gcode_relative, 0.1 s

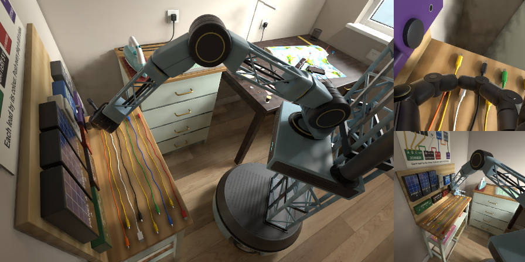R 971 227 791, 66 -39 -65, -42 -90 12, 0, tips 0 -14 158, 30 123 159, 0 7 160, -30 125 157. Base. Camera 335 702 1519, 18 -64 -75, -92 -37 10

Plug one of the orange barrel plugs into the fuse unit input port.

G91 G1 X-0.3 Y0.4 Z-0.4 A0.0 B0.0 C0.3 S0.0
M100 (thumb) 0.0 -2.2 0.2
M100 (index) 0.0 1.0 -0.7
M100 (middle) 0.0 3.3 -0.1
